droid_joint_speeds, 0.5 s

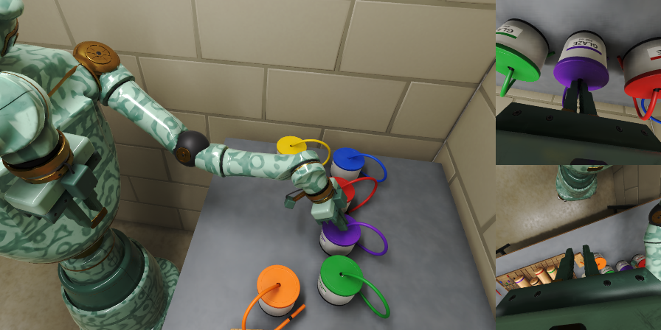R joints 133 38 -92 115 -89 111 -143, 344 -116 398, 0 9 -100, -10 99 9, 18. L joints 63 -9 19 44 140 75 157, 741 227 101, 58 4 -81, -8 100 -1, 6. Torso joints 365. Camera 677 -288 805, -25 64 -73, 93 37 0

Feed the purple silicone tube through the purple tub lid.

[0.00, 0.00, 0.00, 0.00, 0.00, 0.00, 0.00, 0.83, 0.16, 0.05, 0.02, -0.28, -0.02, 0.03, 0.02, 1.00, 0.000]
